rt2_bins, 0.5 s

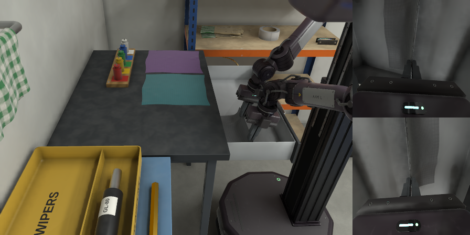R 190 -136 721, 24 0 -97, 97 -1 24, 3. L 193 14 721, 24 0 -97, -97 0 -24, 3. Base. Camera 520 855 1422, -4 -81 -58, -100 4 1

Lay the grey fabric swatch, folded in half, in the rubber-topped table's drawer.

0 116 127 114 128 125 128 252 116 128 114 128 125 128 255 128 128 128
